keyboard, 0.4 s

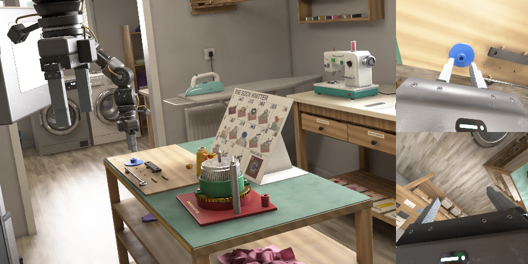R -214 130 821, 0 100 0, 8 0 100, 110. L -312 484 1979, 0 100 0, 40 0 -92, 37. Base. Camera 557, -2 22 98, 99 10 0

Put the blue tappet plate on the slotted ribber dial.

L> a1 f33 w1 k1
